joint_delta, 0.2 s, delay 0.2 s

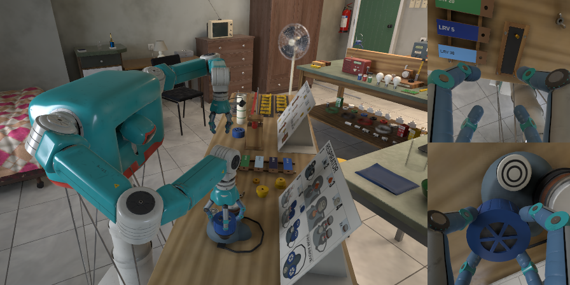R joints 63 33 -62 96 71 -93 54, 443 -111 93, -1 1 -100, 96 28 0, 64, tips 0 -39 123, 39 0 123, 0 38 122, -39 0 122. L joints 69 76 -57 133 -83 91 43, 333 269 226, 0 -1 -100, 87 -50 0, 58, tips 0 36 123, 36 0 123, 0 -36 123, -36 0 123. Torso joints 455. Base. Camera 613 -804 707, -25 86 -44, 96 27 -2

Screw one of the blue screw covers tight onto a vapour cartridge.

R458474547489453463910485t500513497i482500496m500481495r518500496 L500499500497500501498501t500500500i500500500m500499500r501500500 B500500500
